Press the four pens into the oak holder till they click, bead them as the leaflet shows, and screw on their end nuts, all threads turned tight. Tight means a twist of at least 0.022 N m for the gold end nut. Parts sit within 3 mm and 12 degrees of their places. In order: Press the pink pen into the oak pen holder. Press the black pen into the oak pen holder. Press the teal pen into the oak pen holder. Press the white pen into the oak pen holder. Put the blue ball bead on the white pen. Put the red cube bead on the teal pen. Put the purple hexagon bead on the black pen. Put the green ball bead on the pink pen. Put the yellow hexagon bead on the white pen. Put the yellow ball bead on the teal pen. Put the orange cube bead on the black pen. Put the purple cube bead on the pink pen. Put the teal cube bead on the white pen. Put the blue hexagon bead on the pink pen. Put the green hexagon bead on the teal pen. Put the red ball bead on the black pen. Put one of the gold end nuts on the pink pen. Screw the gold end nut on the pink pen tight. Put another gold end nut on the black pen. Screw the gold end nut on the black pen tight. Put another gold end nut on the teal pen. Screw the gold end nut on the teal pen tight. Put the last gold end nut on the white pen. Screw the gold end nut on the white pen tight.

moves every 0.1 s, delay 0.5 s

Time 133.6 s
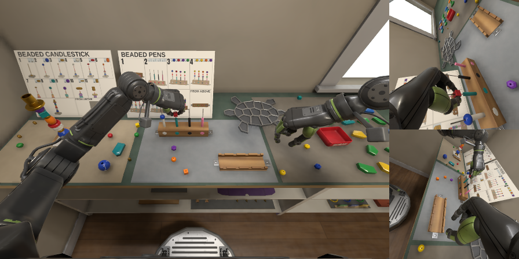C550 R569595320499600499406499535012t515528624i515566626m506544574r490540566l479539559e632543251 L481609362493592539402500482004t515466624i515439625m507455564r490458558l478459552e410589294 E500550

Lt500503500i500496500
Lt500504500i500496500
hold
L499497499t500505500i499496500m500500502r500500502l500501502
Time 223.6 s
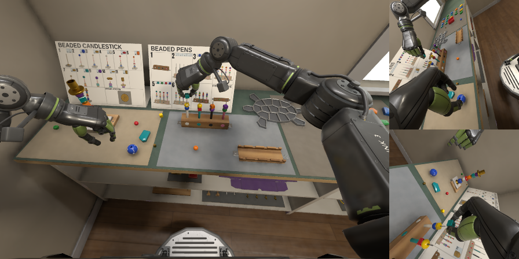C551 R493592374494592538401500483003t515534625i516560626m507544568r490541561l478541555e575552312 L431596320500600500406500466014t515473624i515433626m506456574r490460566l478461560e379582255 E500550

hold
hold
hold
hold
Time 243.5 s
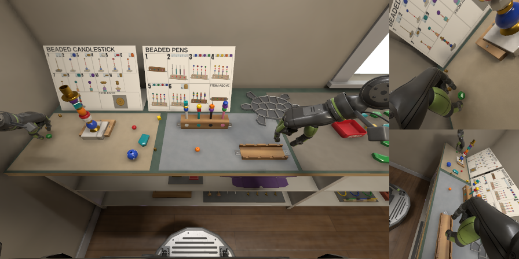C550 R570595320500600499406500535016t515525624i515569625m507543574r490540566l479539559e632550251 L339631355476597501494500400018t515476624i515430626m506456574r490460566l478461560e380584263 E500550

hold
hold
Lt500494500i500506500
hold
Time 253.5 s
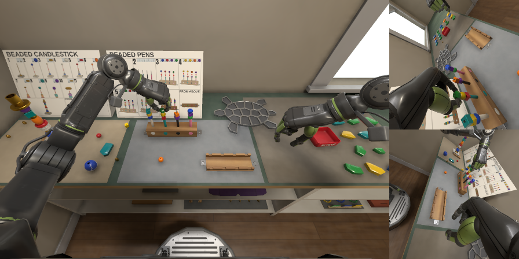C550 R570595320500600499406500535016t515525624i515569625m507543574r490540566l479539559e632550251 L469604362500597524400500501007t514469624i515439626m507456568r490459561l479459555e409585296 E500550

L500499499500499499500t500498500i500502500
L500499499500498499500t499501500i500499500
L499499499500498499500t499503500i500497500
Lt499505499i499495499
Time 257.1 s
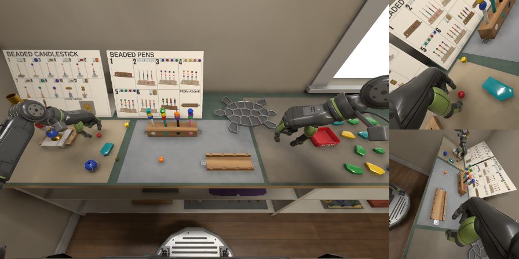C550 R570594320500600500406500535016t515525624i515569625m507543574r490540566l479539559e632550251 L392629355500600500450500414019t515477624i515429625m507457574r490460566l478461559e381588262 E500550

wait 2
L501503500
L503507500
L502511500
L501512500
L500510499
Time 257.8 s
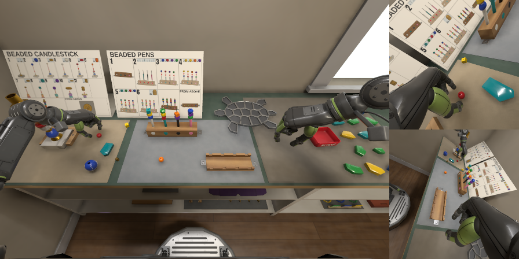C550 R570594320500600499406500535016t515525624i515569625m507543574r490540566l479539559e632550251 L393629355500600500450500414019t515477624i515429625m507457574r490460566l478461559e381588262 E500550

L500506499
L500502499
hold
hold
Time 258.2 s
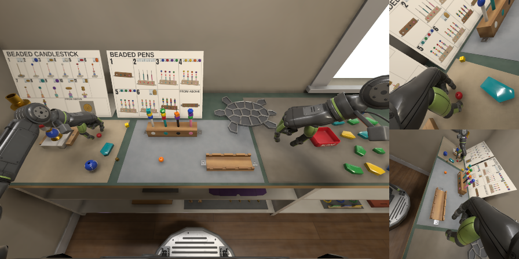C550 R570594320500600499406500535016t515525624i515569625m507543574r490540566l479539559e632550251 L393633356500600500449500414019t515477624i515429625m507457574r490460566l478461559e382590262 E500550

hold
Lt500496500i500505500
hold
Li500505500
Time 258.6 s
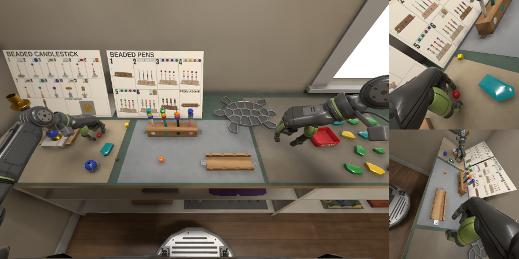C550 R570594320500600499406500535016t515525624i515569625m507543574r490540566l479539559e632550251 L393636356500600500450500414019t515477624i515429625m507457574r490460566l478461559e383591262 E500550

Lt500497500i500505500
Lt500497500i500505500
Lt500497500i500505500
Lt500497500i501505500
Lt500501500i500501500
Lt501496499i501505498r500500499
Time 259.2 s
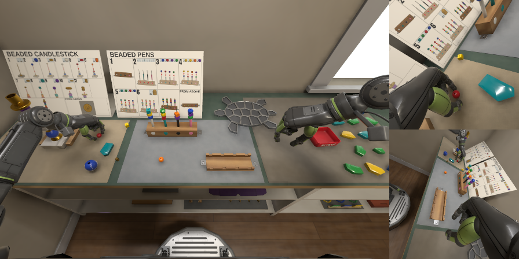C550 R570594320500600499406500535016t515525624i515569625m507543574r490540566l479539559e632550251 L393636356500600500450500414013t515473624i515433625m507457574r490460566l478461559e383591262 E500550

Lt501493498i501507497m500500497r500500497l501500497
Li501506498
Lt500492499m500500497r500500497
Lm500500497r500500497l500500498
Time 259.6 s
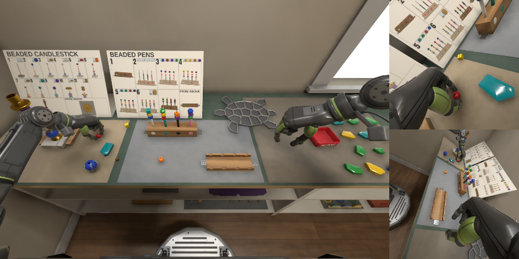C550 R570594320500600499406500535016t515525624i515569625m507543574r490540566l479539559e632550251 L393636356500600500450500414009t515471624i515438626m507457574r490460566l478461559e383591262 E500550

Li501506499m500500497r500500497l500500498
Lm500500497r500500497l500499498
L500493499
L500482499t501494498i501507498m500500497r500499498l500499498
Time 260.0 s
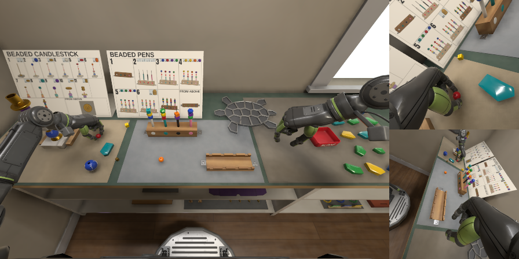C550 R570594320500600499406500535016t515525624i515569625m507543574r490540566l479539559e632550251 L393636356500600500450500414008t515471624i516440625m507457572r490460564l479461557e383591262 E500550

L504468500500501500500
L512457500500502500500
L524455500500504500500m500499498r499499499l500499499
L536461501500506500500
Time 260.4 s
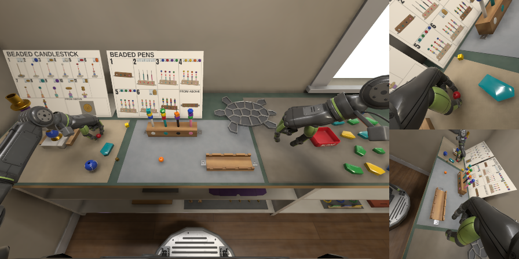C550 R570594320500600499406500535016t515525624i515569625m507543574r490540566l479539559e632550251 L393636356500600500450500414007t515470625i516439626m507457568r491460560l479461555e383591262 E500550

L543467502500508500500
L545469503500509500500
L545470503500508500500
L546470502499508500500
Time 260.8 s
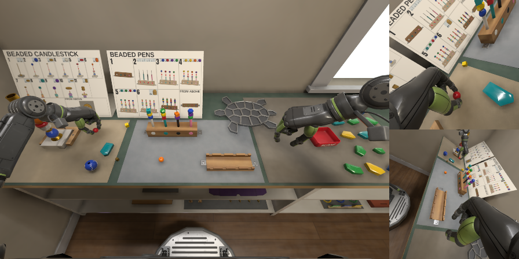C550 R570594320500600499406500535016t515525624i515569625m507543574r490540566l479539559e632550251 L396623356500600501448501414007t515470624i516439626m507457565r491459559l479460553e381587263 E500550

L547472502499509500500
L549476503500509500500
L550481503500509499500
L552486503500508499500
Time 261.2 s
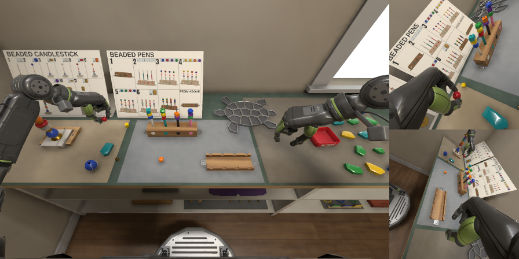C550 R570595320500600499406500535016t515525624i515569625m507543574r490540566l479539559e632550251 L413608357500600501439500421008t515470624i516439625m507456564r490459558l478459552e384585271 E500550

L553492503500508500500
L553496503500509500500
L553499504500509500500
L553500504501508499500
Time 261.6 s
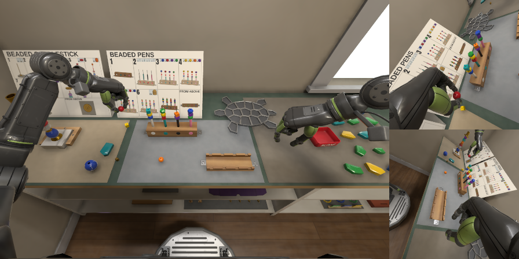C550 R570594320500600499406500535016t515525624i515569625m507543574r490540566l479539559e632550251 L434596359499600500429499430008t515470624i516439625m507456564r490459558l478459552e391582283 E500550

L549503503501507499500
L541506502500506500500
L528509501500505500500
L511509500
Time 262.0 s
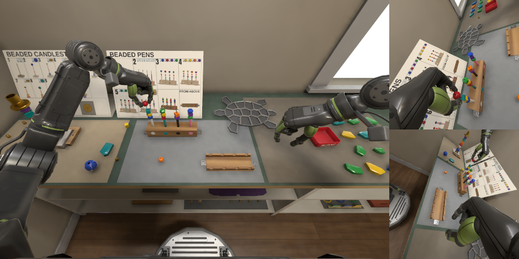C550 R570595320500600499406500535016t515525624i515569625m507543574r490540566l479539559e632550251 L458593361499600500420499440008t515470624i516439625m507456564r490459558l478459552e403582294 E500550

L501507499
hold
L498500499
hold
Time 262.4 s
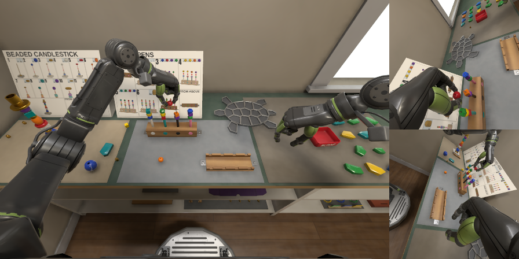C550 R570595320500600499406500535016t515525624i515569625m507543574r490540566l479539559e632550251 L479594362499600499414499449008t515470624i516439625m507456564r490459558l478459552e417582302 E500550

Lt502493498i500506498r500499499
hold
hold
R499499499 L498499499
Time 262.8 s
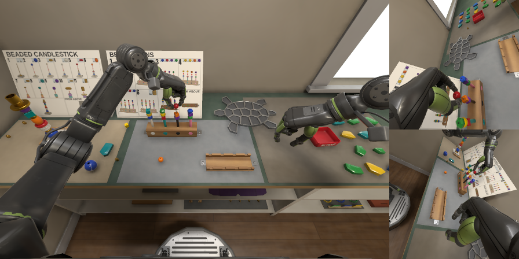C550 R570594320500600500406500535016t515525624i515569625m507543574r490540566l479539559e632550251 L483598363500600500413500451008t515470624i516439625m507456564r490459558l478459552e419583302 E500550

hold
L498499499
hold
hold
